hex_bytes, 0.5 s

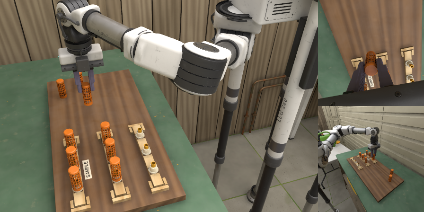R -209 524 759, -1 100 0, 95 1 30, 24. Base. Camera 702, 0 62 79, 100 0 0

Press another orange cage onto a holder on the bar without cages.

2EFAB97EC800800800DF3800800800
